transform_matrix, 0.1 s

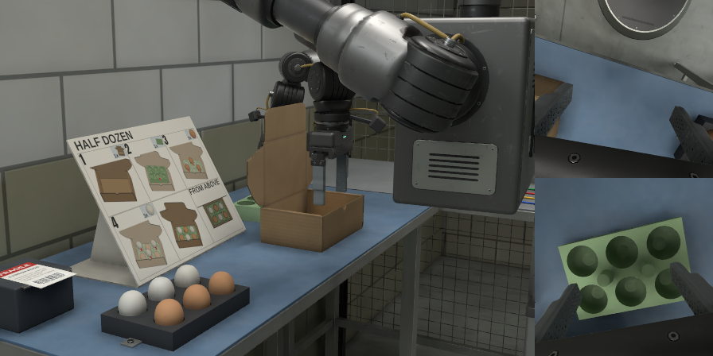R 624 -429 950, 26 1 -96, 3 -100 0, 100. L 312 -54 1013, 0 0 -100, 0 100 0, 110. Base. Camera -133 1169 1308, 42 -88 -20, -90 -43 0
right matrix: 0.964 0.027 0.264 0.624 0.025 -1.000 0.008 -0.429 0.264 -0.001 -0.964 0.950; gripper: 0.100
left matrix: -1.000 -0.001 0.000 0.312 -0.001 1.000 0.001 -0.054 0.000 0.001 -1.000 1.013; gripper: 0.110
base: 0.000 0.000 0.000

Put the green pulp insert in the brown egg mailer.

right matrix: 0.964 0.027 0.264 0.623 0.025 -1.000 0.009 -0.429 0.264 -0.002 -0.965 0.940
left matrix: -1.000 0.000 -0.001 0.312 0.000 1.000 0.001 -0.054 0.001 0.001 -1.000 1.013
